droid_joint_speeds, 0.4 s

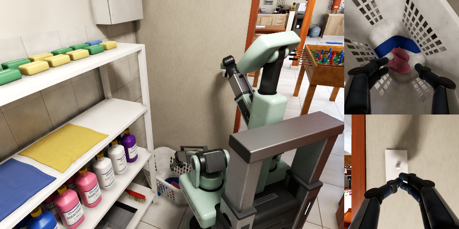R joints -2 131 103 -34 -72 -63, 631 -280 1197, 77 -50 -40, 55 84 0, 0, tips 0 -6 144, 12 2 146, -12 2 146. L joints -7 53 267 0 -31 90, 689 93 313, 38 -4 -93, -12 -99 0, 55, tips 0 37 146, 12 -35 147, -12 -35 146. Torso joints 440. Camera -612 601 1643, 82 -30 -49, -36 -93 -3

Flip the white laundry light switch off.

[0.12, -0.20, -0.033, -0.16, 0.58, 0.15, 1.00, 0.000, 0.000, 0.000, 0.000, 0.000, 0.000, 0.000, 0.000, 0.000, 0.00, 0.11, -0.098, 0.00, -0.11, 0.00, 0.56, 0.000, 0.000, 0.000, 0.000, 0.000, 0.000, 0.000, 0.000, 0.000, 0.000]
